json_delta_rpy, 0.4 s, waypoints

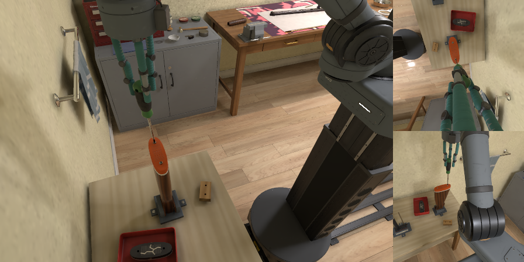R 651 -51 453, 0 0 -100, 79 61 0, 37. Base. Camera 656 417 777, -19 -68 -71, -96 27 0

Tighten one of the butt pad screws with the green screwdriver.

{"arm": {"position": {"x": -0.6, "y": 0.4, "z": -6.0}, "rotation": {"roll": -0.1, "pitch": -0.2, "yaw": -19.8}, "grip": 0.00}, "base": {"forward": 0.1, "left": 0.0, "turn_left": 0.0}}
